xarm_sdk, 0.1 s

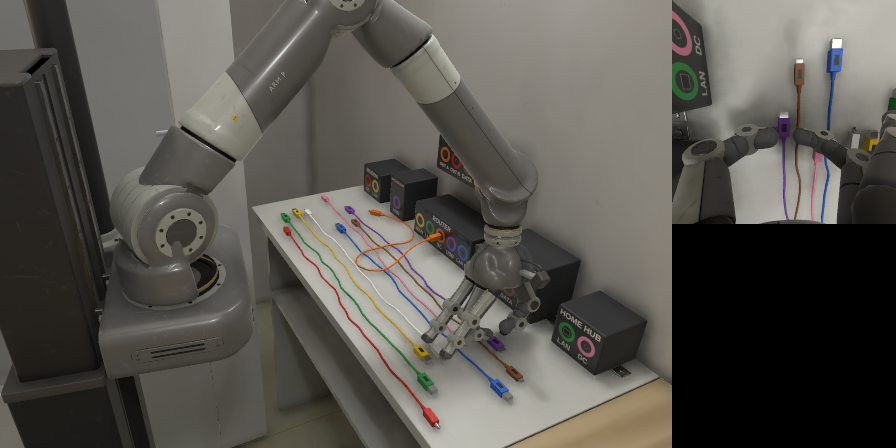R 590 -45 24, -2 -20 -98, -99 -12 5, 17, tips 0 -19 156, 30 123 158, 0 21 161, -30 122 159. Camera 123 -699 648, 22 85 -47, 97 -25 0
arm.set_servo_cartesian([590.3, -44.6, 24.2, 177.3, -11.5, -82.5])
arm.set_gripper_position(93)
arm.move_thumb(0.0, -18.8, 155.9)
arm.move_index(30.3, 123.5, 157.9)
arm.move_middle(0.0, 21.1, 161.4)
arm.move_ring(-30.3, 122.1, 159.4)

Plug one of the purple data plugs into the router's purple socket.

arm.set_servo_cartesian([589.2, -31.5, 47.1, 177.4, -11.6, -82.5])
arm.set_gripper_position(96)
arm.move_thumb(0.0, -20.8, 156.9)
arm.move_index(30.3, 124.9, 157.6)
arm.move_middle(0.0, 20.1, 160.4)
arm.move_ring(-30.3, 124.3, 157.3)
